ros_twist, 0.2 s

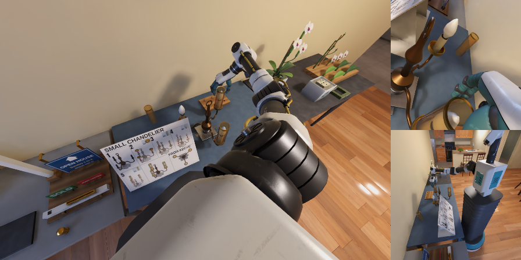R 381 -598 991, -2 1 -100, 61 79 0, 60, tips 15 9 124, 24 84 125, 6 84 125, -10 40 64, -22 40 56. Base. Head -44 57. Camera 40 -56 1547, 39 -37 -84, -70 -72 0

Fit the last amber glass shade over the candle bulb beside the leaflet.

twist: {linear: {x: 0.000, y: 0.000, z: 0.000}, angular: {x: 0.00, y: 0.00, z: 0.00}}
gripper: {position: 0.060}
thumb: {thumb_x: 0.000, thumb_y: 0.000, thumb_z: 0.000}
index: {index_x: 0.000, index_y: 0.000, index_z: 0.000}
middle: {middle_x: 0.000, middle_y: 0.000, middle_z: 0.000}
ring: {ring_x: 0.000, ring_y: 0.000, ring_z: 0.010}
little: {little_x: -0.002, little_y: 0.000, little_z: 0.012}
cmd_vel: {linear: {x: 0.000, y: 0.000}, angular: {z: 0.00}}
head: {pan: 0.00, tilt: 0.00}
